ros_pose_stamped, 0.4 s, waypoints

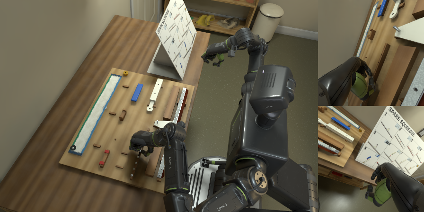R 257 -346 89, 0 1 -100, 98 -20 0, 7, tips 17 31 106, 18 63 108, 6 43 74, -10 40 66, -22 39 60. L 457 188 36, 18 34 -92, -91 41 -3, 0, tips 17 -34 106, 19 -54 108, 7 -43 73, -10 -40 65, -22 -39 59. Base. Camera 289 621 945, 13 -59 -79, -96 -27 4
right_pose: {position: {x: 0.2568, y: -0.3461, z: 0.0889}, orientation: {x: -0.775, y: -0.631, z: -0.003, w: 0.002}}
right_gripper: {position: 0.0073}
right_thumb: {thumb_x: 0.0174, thumb_y: 0.0310, thumb_z: 0.1062}
right_index: {index_x: 0.0177, index_y: 0.0632, index_z: 0.1076}
right_middle: {middle_x: 0.0064, middle_y: 0.0435, middle_z: 0.0743}
right_ring: {ring_x: -0.0102, ring_y: 0.0402, ring_z: 0.0659}
right_little: {little_x: -0.0216, little_y: 0.0391, little_z: 0.0595}
left_pose: {position: {x: 0.4573, y: 0.1877, z: 0.0361}, orientation: {x: -0.536, y: 0.822, z: 0.094, w: 0.170}}
left_gripper: {position: 0.0000}
left_thumb: {thumb_x: 0.0174, thumb_y: -0.0343, thumb_z: 0.1058}
left_index: {index_x: 0.0189, index_y: -0.0538, index_z: 0.1078}
left_middle: {middle_x: 0.0067, middle_y: -0.0431, middle_z: 0.0734}
left_ring: {ring_x: -0.0100, ring_y: -0.0403, ring_z: 0.0655}
left_little: {little_x: -0.0216, little_y: -0.0395, little_z: 0.0593}
base: {forward: 0.0000, left: 0.0000, turn_left: 0.000}

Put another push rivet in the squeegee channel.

right_pose: {position: {x: 0.2565, y: -0.3460, z: 0.0891}, orientation: {x: -0.775, y: -0.631, z: -0.004, w: 0.002}}
right_gripper: {position: 0.0079}
right_thumb: {thumb_x: 0.0174, thumb_y: 0.0310, thumb_z: 0.1066}
right_index: {index_x: 0.0176, index_y: 0.0630, index_z: 0.1074}
right_middle: {middle_x: 0.0063, middle_y: 0.0437, middle_z: 0.0740}
right_ring: {ring_x: -0.0103, ring_y: 0.0402, ring_z: 0.0657}
right_little: {little_x: -0.0215, little_y: 0.0393, little_z: 0.0588}
left_pose: {position: {x: 0.4571, y: 0.1881, z: 0.0396}, orientation: {x: -0.536, y: 0.822, z: 0.095, w: 0.170}}
left_thumb: {thumb_x: 0.0175, thumb_y: -0.0372, thumb_z: 0.1054}
left_index: {index_x: 0.0190, index_y: -0.0515, index_z: 0.1064}
left_middle: {middle_x: 0.0067, middle_y: -0.0432, middle_z: 0.0683}
left_ring: {ring_x: -0.0100, ring_y: -0.0403, ring_z: 0.0613}
left_little: {little_x: -0.0204, little_y: -0.0395, little_z: 0.0559}
base: {forward: -0.0001, left: 0.0000, turn_left: 0.000}
